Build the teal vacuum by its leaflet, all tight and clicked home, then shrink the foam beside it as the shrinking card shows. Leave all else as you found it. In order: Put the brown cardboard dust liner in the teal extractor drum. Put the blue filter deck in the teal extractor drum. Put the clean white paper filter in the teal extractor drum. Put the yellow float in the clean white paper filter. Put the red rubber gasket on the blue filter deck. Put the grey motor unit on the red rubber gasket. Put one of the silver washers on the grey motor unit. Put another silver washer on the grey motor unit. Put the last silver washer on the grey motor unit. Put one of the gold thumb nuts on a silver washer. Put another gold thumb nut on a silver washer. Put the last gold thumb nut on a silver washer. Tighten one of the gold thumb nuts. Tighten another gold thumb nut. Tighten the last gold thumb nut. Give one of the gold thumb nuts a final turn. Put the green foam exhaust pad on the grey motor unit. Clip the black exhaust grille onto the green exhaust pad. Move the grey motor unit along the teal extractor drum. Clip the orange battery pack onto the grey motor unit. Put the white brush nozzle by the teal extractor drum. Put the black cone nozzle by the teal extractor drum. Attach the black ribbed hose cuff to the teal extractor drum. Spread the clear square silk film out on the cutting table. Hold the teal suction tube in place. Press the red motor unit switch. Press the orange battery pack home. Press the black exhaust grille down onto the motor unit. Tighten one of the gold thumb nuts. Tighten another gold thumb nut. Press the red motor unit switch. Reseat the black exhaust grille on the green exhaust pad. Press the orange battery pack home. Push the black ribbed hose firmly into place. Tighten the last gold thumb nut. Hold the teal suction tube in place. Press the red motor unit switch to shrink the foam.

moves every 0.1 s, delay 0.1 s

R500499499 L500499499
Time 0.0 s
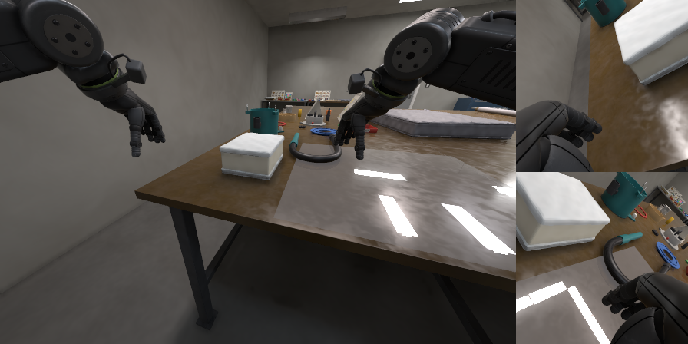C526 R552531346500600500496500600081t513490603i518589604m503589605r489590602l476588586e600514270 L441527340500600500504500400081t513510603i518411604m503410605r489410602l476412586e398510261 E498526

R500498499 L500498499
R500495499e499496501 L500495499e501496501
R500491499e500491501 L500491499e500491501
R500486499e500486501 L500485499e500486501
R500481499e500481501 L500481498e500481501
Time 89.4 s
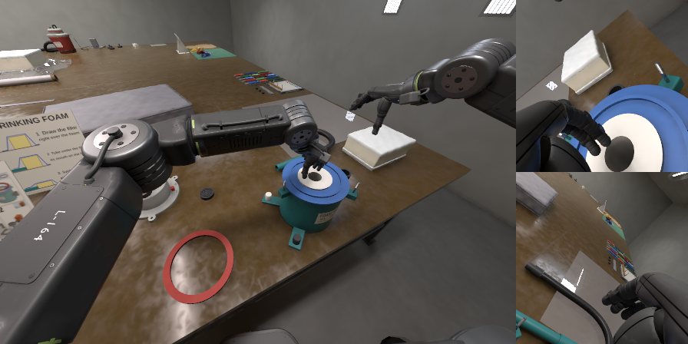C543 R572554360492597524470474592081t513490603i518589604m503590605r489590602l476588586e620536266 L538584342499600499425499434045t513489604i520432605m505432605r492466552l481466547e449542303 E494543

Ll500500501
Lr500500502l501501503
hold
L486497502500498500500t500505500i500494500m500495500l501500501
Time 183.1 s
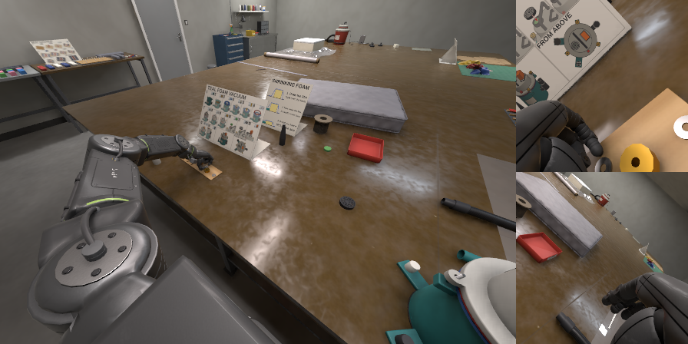C543 R642554277511597523540474588081t513490603i518589604m503590605r489590602l476588586e614536174 L436640409500600500440500420008t514476591i515446591m505464562r492466556l482467550e416562327 E536543

Lt500497500i500505500
Lt500497500i500505500
Lt500500499i500502499
L499498499t501497498i501504498m500500498r500500498l500500498
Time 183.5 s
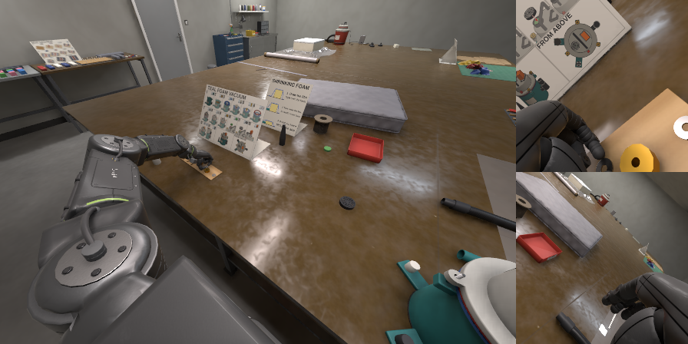C543 R642554277511597523540474588081t513490603i518589604m503590605r489590602l476588586e614536175 L436640409500600500440500420006t514475591i515449592m505464562r492466556l482467550e416562327 E536543

L499494499m500500497
L499489499t501495498r500500497l501500498
L500485498t500495498m500500497l501500498
L500480498t500497499i500503499m500500497r500500498
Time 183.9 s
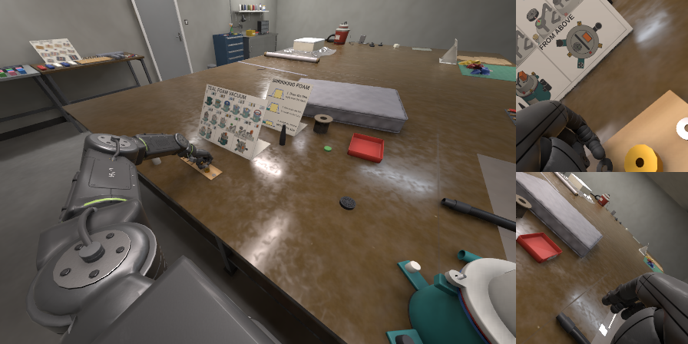C543 R642554277511597523540474588081t513490603i518589604m503590605r489590602l476588586e614536174 L436639409500600500440500420006t515475591i515449591m505463560r492466553l482467548e415561326 E536543

L500477498r500500498l500500498
L500482499r500499498l500499499
hold
hold
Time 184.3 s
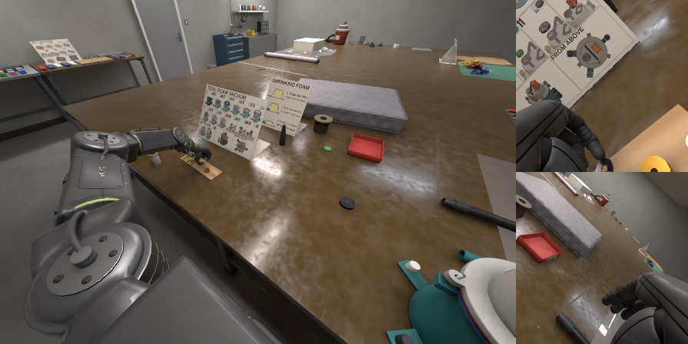C543 R642554277511597523540474588081t513490603i518589604m503590605r489590602l476588586e614536174 L436632409500600500440500420006t515475591i515449592m505463557r492466551l482467546e413558324 E536543

hold
L503498497
L520490491501501500500
L540481484501503500500
L558476479500504500500
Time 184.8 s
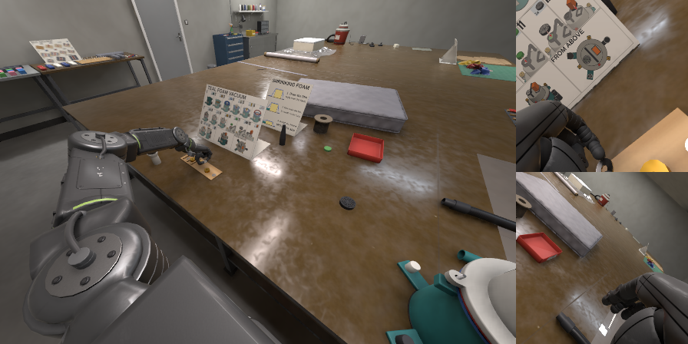C543 R642554277511597523540474588081t513490603i518589604m503590605r489590602l476588586e614536174 L438631408500600500440500420006t515475591i515449592m505464557r492466551l482466546e412558323 E536543

L566476476500505500500
L569478474500505500500t500496499
L570479474500505499500i501504499l500500499
L570479474500505499500t500497499m500499499r499499499
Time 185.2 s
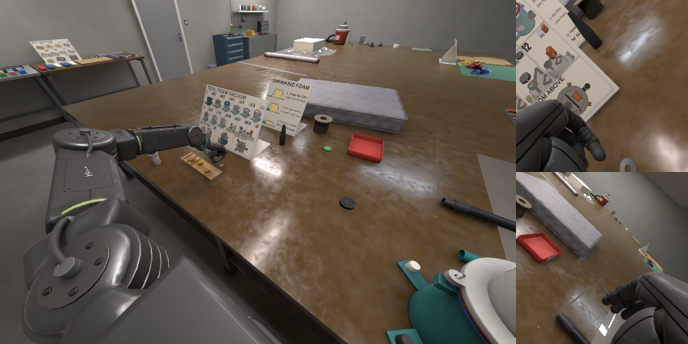C543 R642554277511597523540474588081t513490603i518589604m503590605r489590602l476588586e614536174 L459624401499600500436500423003t515473590i515451591m505464557r492466551l482466546e410555322 E536543

L569479473500505499500t500500501i500500501m500500506r500501505l500501504
L568479470500505500500t500497501i500503501r500501505
L567479467500506500500t500497501e521489514
L564479463500506500500t499495500i500504500e523488515
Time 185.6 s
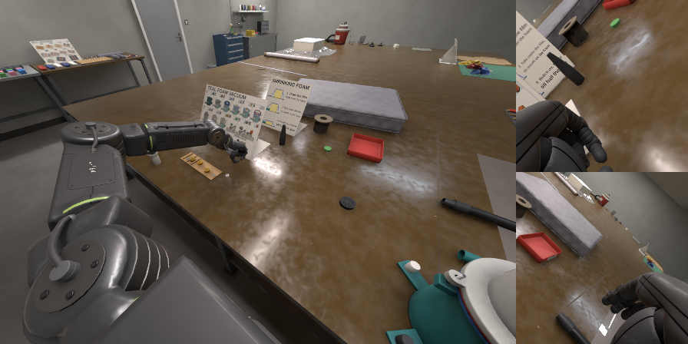C543 R642554277511597523540474588081t513490603i518589604m503590605r489590602l476588586e614536174 L483617392499600500432500427000t515471590i516453591m505464561r492466554l482467549e414553326 E536543

L562479461500506499500t499496500i500503500e525488515
L562479459500505499500t500496500e527489515
L561479459499505499500t501500500i500501500e532488516
L561480459499505500500t501497498i501504498m500500499r500500499l500500499e536486516
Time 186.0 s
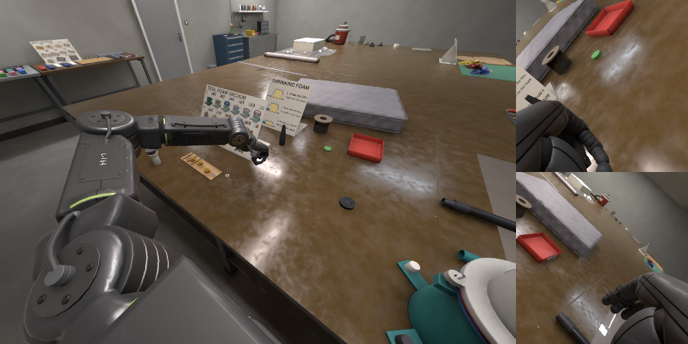C543 R642554277511597523540474588081t513490603i518589604m503590605r489590602l476588586e614536174 L505610379500600501427500432000t514466591i516456592m505464562r492466555l482467550e422549331 E536543

L561479458500506500500t501496497i501505497m500500497r500500498l500500498e542486516
L560479456500506500500i501505497r500500497l501500498e543485514
L557479453500506499500m500500497l501500498e545486512
L554480449500505499500m500500497r500500498l501500498e545484509
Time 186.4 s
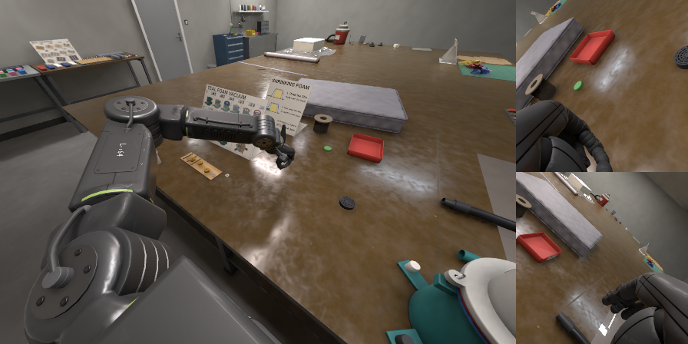C543 R642554277511597523540474588081t513490603i518589604m503590605r489590602l476588586e614536174 L526603365499600501423500437000t515466590i516457592m505464560r492466553l482467548e435544336 E536543

L551480447500505499500r500500498l500500498e547483506
L550480446500506500500m500500497r500500498l500500498
L550479446500506500500r500500498
L550479445499506500500m500500498r500499498l500499499
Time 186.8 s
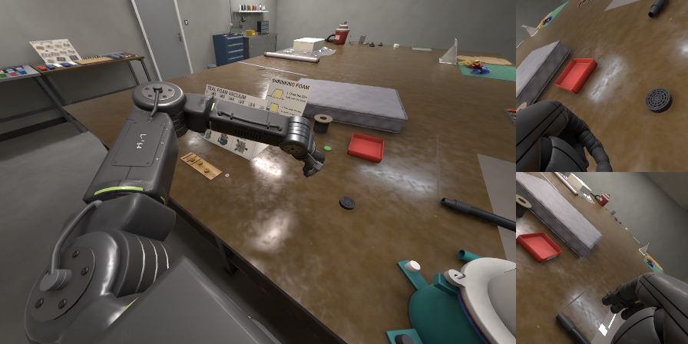C543 R642554277511597523540474588081t513490603i518589604m503590605r489590602l476588586e614536174 L544596347499600501419500442000t515466590i516457592m506464557r492467551l482467546e451538338 E536543

L550479445499505499500m500499498l500499499e556484494
L548480444500505499500e556483490
L545480442500505499500r499499499l500499499e555483486
L542480439500505499500e554485482
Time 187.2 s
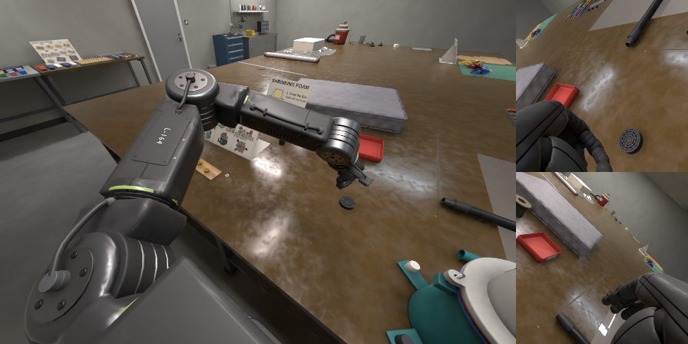C543 R642554277511597523540474588081t513490603i518589604m503590605r489590602l476588586e614536174 L562589329499600500415500447000t515466590i516457592m506463554r492466549l482466545e470532337 E536543

L539481438500505500500e553486478
L537481437500505499500e551487475
L536481436500505499500r500499500e550488471
L536481436500505499500e549490468
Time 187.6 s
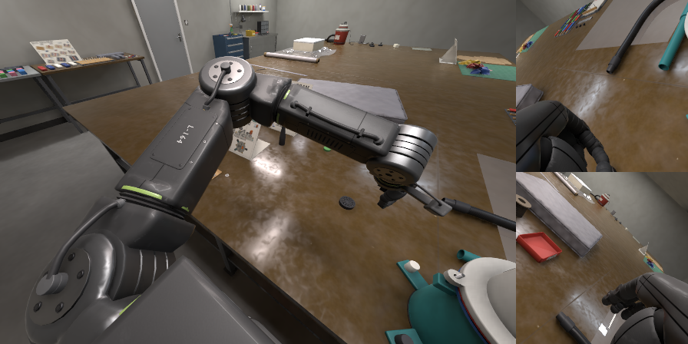C543 R642554277511597523540474588081t513490603i518589604m503590605r489590602l476588586e614536174 L576583308499600501412500452000t515466590i516457592m506463554r491465548l482466544e488527330 E536543

L536482436499506499500e549492464
L536487437499505500500e547495461
L533497441500505500500e543503463
L523518458e535522477
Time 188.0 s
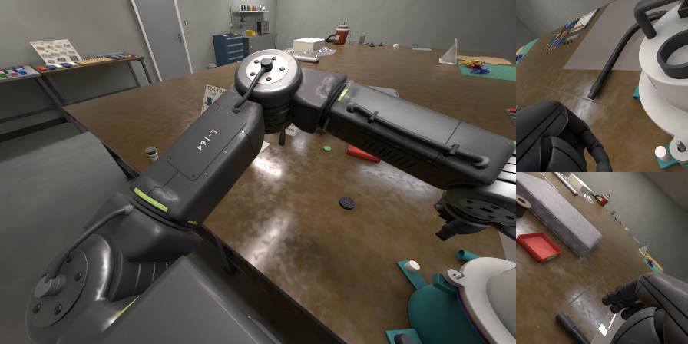C543 R642554277511597523540474588081t513490603i518589604m503590605r489590602l476588586e614536175 L589577286499600500410499457000t515466590i516457592m506463554r491464548l482465544e505523318 E536543

L511536477500502499500e523536494
L503534492e512533503
hold
hold
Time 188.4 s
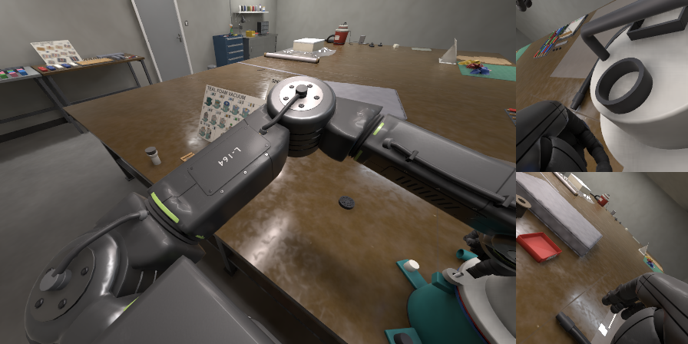C543 R642554277510597524540474588081t513490603i518589604m503590605r489590602l476588586e613536175 L595585276499600501408499460000t515466590i516457592m506463554r491464548l482465544e514532313 E536543

hold
hold
hold
hold
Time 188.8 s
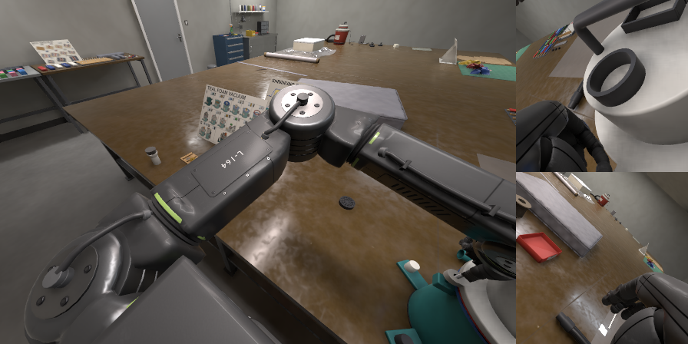C543 R642554277511597524540474588081t513490603i518589604m503590605r489590602l476588586e614536175 L596587275500600501408500460000t515466590i516457592m506463554r491464548l482465544e515533313 E536543

hold
L497499501
L497499501
L497499501
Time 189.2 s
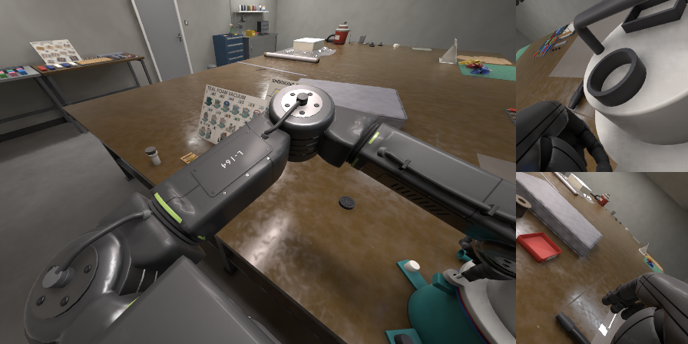C543 R642554277510597523540474588081t513490603i518589604m503590605r489590602l476588586e614536175 L596587275500600500408500460000t515466590i516457592m506463554r491464548l482465544e514533313 E536543

hold
hold
hold
L496476503i501503498
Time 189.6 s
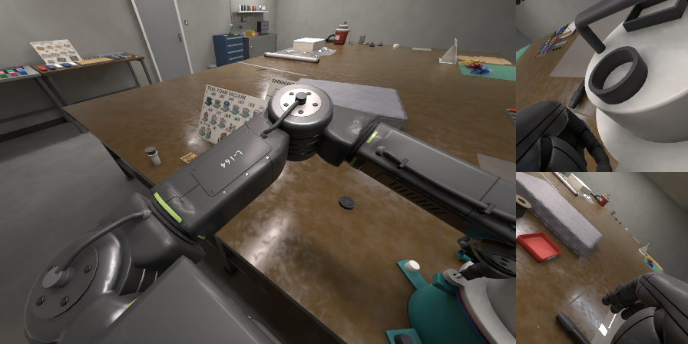C543 R642554277510597523540474588081t513490603i518589604m503590605r489590602l476588586e614536175 L595587276500600501408500460000t515466590i516457592m506463554r491464548l482465544e514533313 E536543

L493456509t500503500i500496500m500501502r500501502l500500501
L483461526500501500500t499511501i498487500m500500505r500501503l501502503e474475514
L473482544500502500500t499514501i498483500r500502506l500501504e462482526
L466503557500503500500t499513502i498487500m500500505e454495535
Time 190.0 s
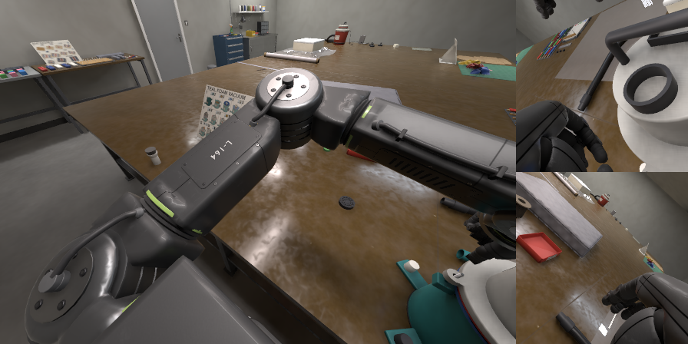C543 R641554277510597524540474588081t513490603i518589604m503590605r489590602l476588586e613536175 L592576281500600501408500461003t514472591i515450592m506463557r492465551l482467546e510528316 E536543

L463513562500503500500t500507501m500501504r500501504l500500502e451507538
L463518563500503500500t500503499e450518537
L463519562l500500501e449523534
L461520560500502501500t500500499l500500501e448524529
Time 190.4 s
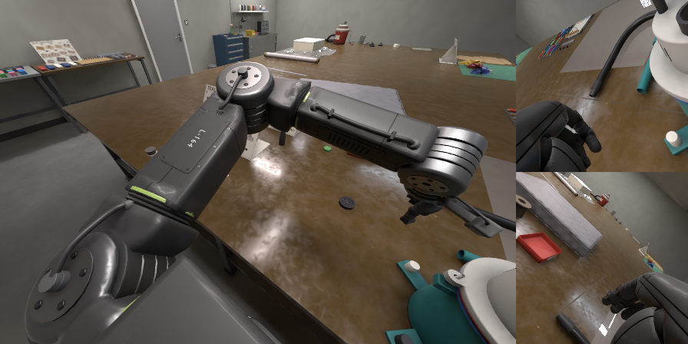C543 R642554277510597523540474588081t513490603i518589604m503590605r489590602l476588586e614536174 L581581302501600501407501464017t514481591i514440592m506464562r492467555l482467549e494529328 E536543

L460520559500503501500l500500501e447522524
L456520558500503501500e446520519
L453521556500503500500e443519515
L450520554500502500500e444517510
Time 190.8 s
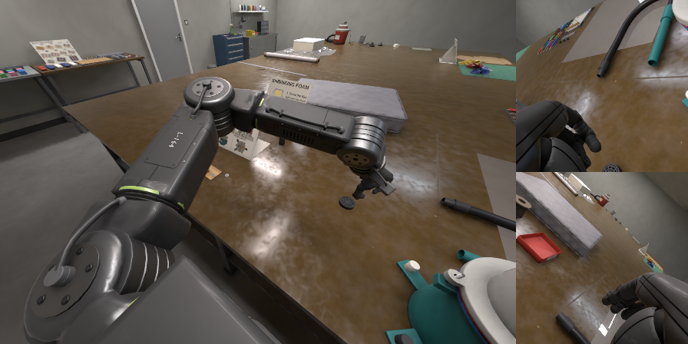C543 R642554277510597524540474588081t513490603i518589604m503590605r489590602l476588586e614536174 L567587322500600500406500467017t514481590i514440592m506464562r492467556l482467550e475536337 E536543

L449520552500503500500
L449520551
L449521550500503500500
L448521549500503500500
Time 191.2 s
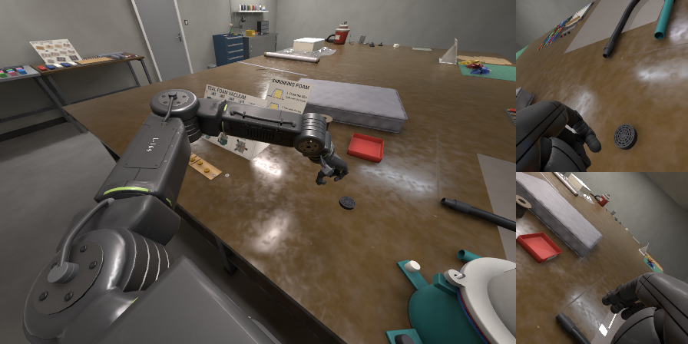C543 R642554277510597524540474588081t513490603i518589604m503590605r489590602l476588586e614536174 L550595340500600500405500470017t514481590i514440592m506464562r492467556l482467550e455543340 E536543

L446521548e455515493
L443520544500502501500e456512490
L440520541500503501500e456510487
L438520538
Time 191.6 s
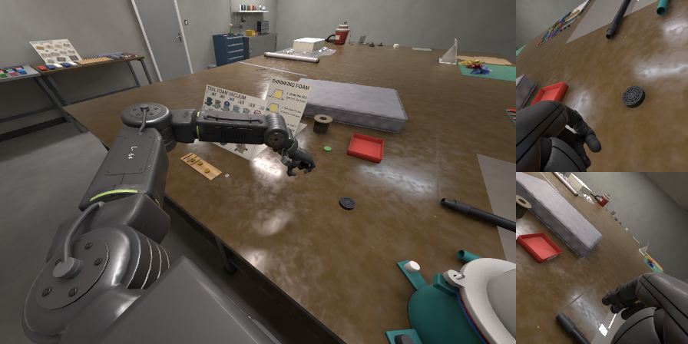C543 R642554277510597523540474588081t513490603i518589604m503590605r489590602l476588586e614536174 L532602357500600500404500473017t514481590i514440592m506464562r492467556l482467550e438549337 E536543

L438520537500503500500
L437520536500503500500
L437520536500503500500
L436520534501503500500
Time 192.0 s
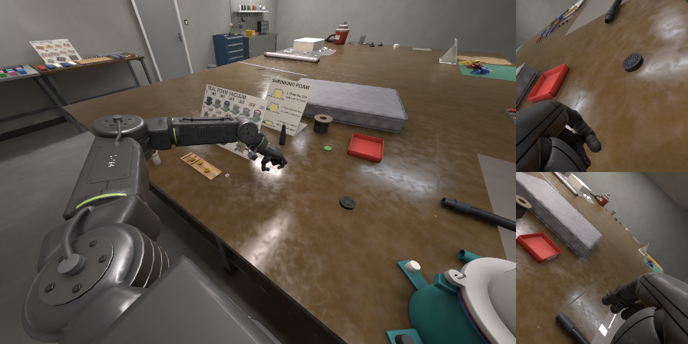C543 R642554277511597523540474588081t513490603i518589604m503590605r489590602l476588586e614536174 L511609370501600499403500477017t514481590i514440592m506464562r492467556l482467550e425553332 E536543

L435520531501503501500
L434519528501503501500
L432519524
L431519522500503500500
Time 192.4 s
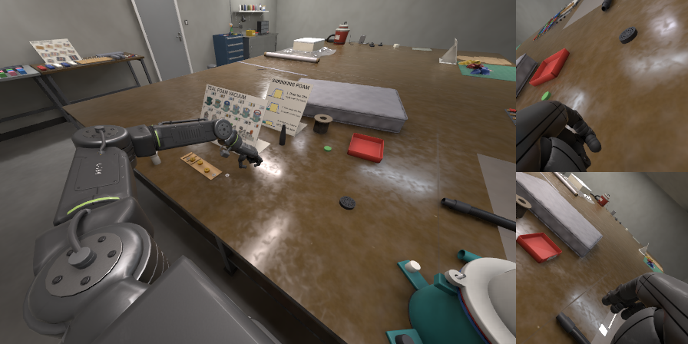C543 R642554277511597523540474588081t513490603i518589604m503590605r489590602l476588586e614536174 L486617382500600500402500480017t514481590i514440592m506464562r492467556l482467550e414557326 E536543

L431519521
L431518521500503500500e495503497
L432519520e500503501
L437522519501503501500
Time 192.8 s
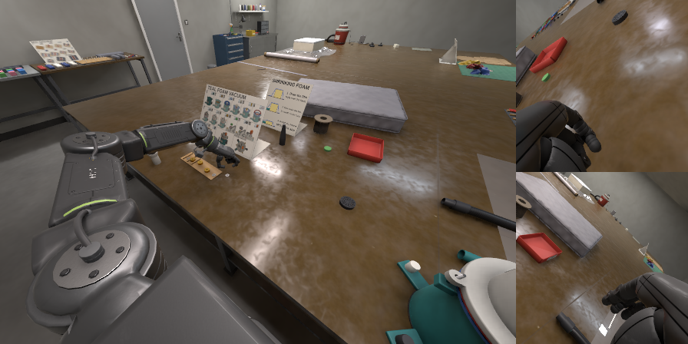C543 R642554277511597523540474588081t513490603i518589604m503590605r489590602l476588586e614536174 L465623388501600499401501483017t514481590i514440592m506464562r492467556l482467550e412558323 E536543

L445525516
L463519510
hold
hold
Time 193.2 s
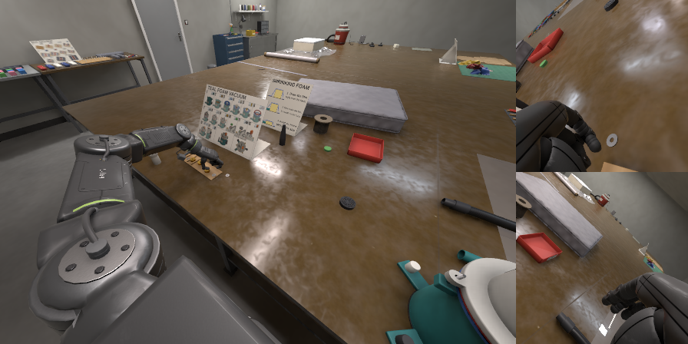C543 R642554277511597523540474588081t513490603i518589604m503590605r489590602l476588586e614536174 L448630394501600499401501485017t514481590i514440592m506464562r492467556l482467550e414560325 E536543

hold
hold
hold
hold
hold
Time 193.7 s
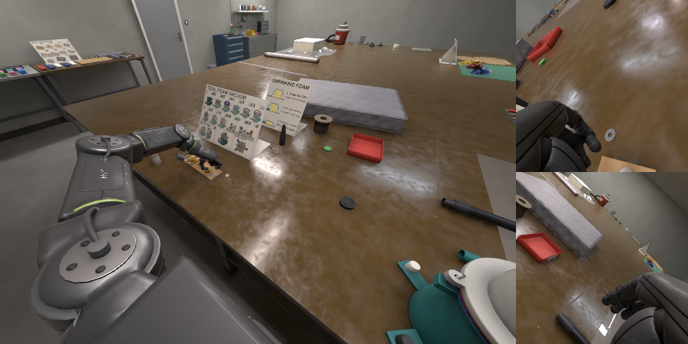C543 R642554277511597523540474588081t513490603i518589604m503590605r489590602l476588586e614536174 L448631394500600500401500485017t514481590i514440592m506464562r492467556l482467550e414561325 E536543

L501500498
hold
L501499498
hold
hold
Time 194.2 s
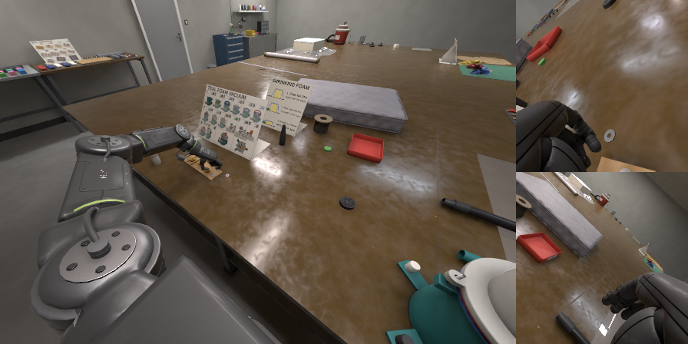C543 R642554277511597523540474588081t513490603i518589604m503590605r489590602l476588586e614536174 L448631394500600500401500485017t514481590i514440592m506464562r492467556l482467550e414561325 E536543

hold
L500503499500490500500
L499506500500479500500
L499508499500471500500
L499508500500469499500
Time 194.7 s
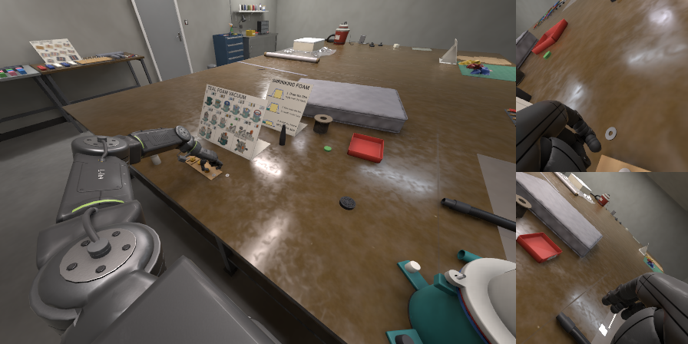C543 R642554277511597523540474588081t513490603i518589604m503590605r489590602l476588586e614536174 L448632394500600500403499475017t514481590i514440592m506464562r492467556l482467550e412560323 E536543

L499509499501471499500
L499510500501475499500
L500511499501484500500
L500511499500492500500
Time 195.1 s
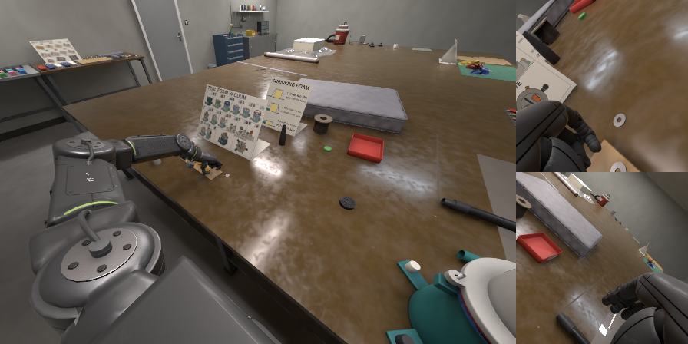C543 R642554277511597523540474588081t513490603i518589604m503590605r489590602l476588586e614536174 L448635394500600500417500444017t514481590i514440592m506464562r492467556l482467550e407559320 E536543

L500512499
L500512499
L500509499
hold
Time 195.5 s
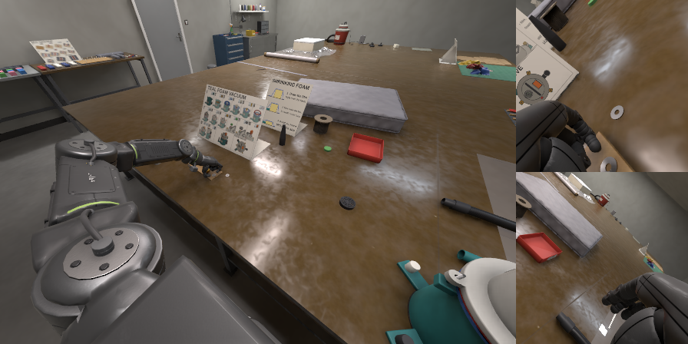C543 R642554277511597523540474588081t513490603i518589604m503590605r489590602l476588586e614536174 L448640394500600499421500438017t514481590i514440592m506464562r492467556l482467550e408560320 E536543

hold
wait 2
Lt501495500i501504501
hold
L499501499i500504501
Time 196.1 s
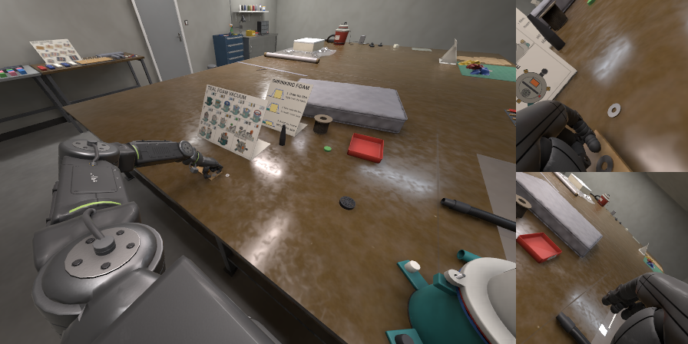C543 R642554277511597523540474588081t513490603i518589604m503590605r489590602l476588586e614536175 L448641394500600500421500438016t514480590i514441591m506464562r492467556l482467550e408561321 E536543

Li500504501
Li500504500
Lt500498500i500504501
Lt500498500i500504501
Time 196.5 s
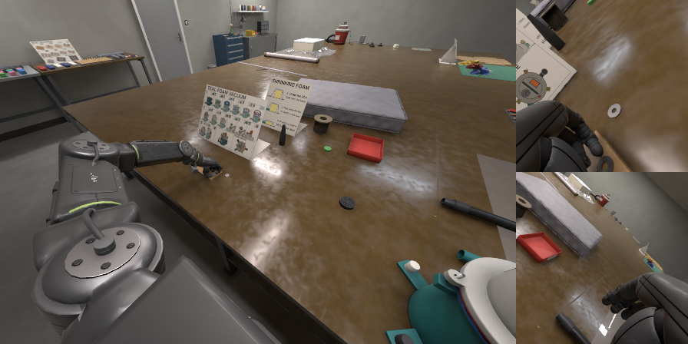C543 R642554277511597523540474588081t513490603i518589604m503590605r489590602l476588586e614536175 L448641394500600500421500438008t515476590i515446591m506464562r492467556l482467550e408561321 E536543

Lt500497500i501504501
Lt500497500i501504500
L499498499t500500499i500501499
L499494499t500497498i500504498m500500498r500500498l501500498
